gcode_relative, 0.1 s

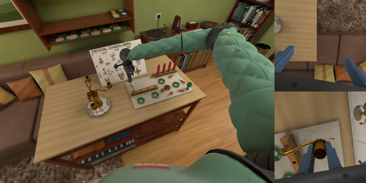R 770 -88 88, -7 -1 -100, 98 18 -7, 24. L 539 597 556, 0 0 -100, 0 100 0, 110. Base. Head -9 50. Camera 138 -66 706, 63 -8 -78, -16 -99 -3

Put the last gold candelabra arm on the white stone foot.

T1 G91 G1 X0.9 Y0.3 Z11.6 A0.1 B-0.1 C0.0 S0.0
